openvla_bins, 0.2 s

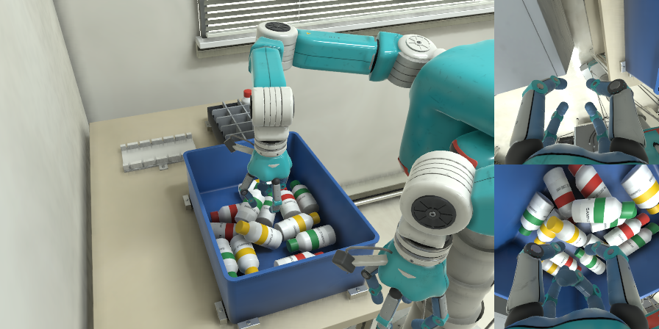R 44 71 817, 1 80 60, 96 -17 21, 1, tips 0 -31 123, 25 0 123, 0 -17 79, -25 0 123. L 207 200 550, 2 80 60, -72 -40 57, 43, tips 0 28 123, 28 0 123, 0 -28 123, -28 0 123. Base. Camera 693, -1 -80 -60

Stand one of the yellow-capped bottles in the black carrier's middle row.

115 138 130 128 130 129 1 128 128 128 128 128 128 128 128 128 128 128 128 128 128 128 128 128 128 86 128 128 128 128 128 128 128 128 128 128 128 128 128 128 128
